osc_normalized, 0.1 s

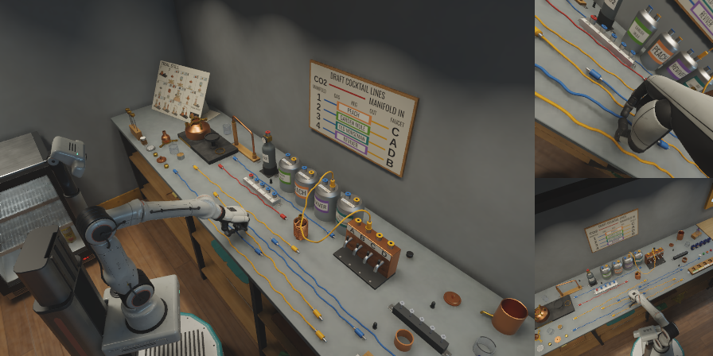R 484 250 821, 1 0 -100, 89 46 0, 0, tips 25 53 155, 27 75 157, 9 64 89, -14 61 79, -31 59 72. Base. Camera 446 -939 2029, 13 78 -61, 98 -21 -6

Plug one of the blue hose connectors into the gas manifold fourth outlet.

[-0.007, 0.014, -0.037, 0.000, 0.000, 0.000, 1.00, 0.000, 0.000, 0.000, 0.000, 0.000, 0.000, 0.000, 0.000, 0.000, 0.000, 0.000, 0.000, 0.000, 0.000, 0.000, 0.000, 0.000, 0.000]
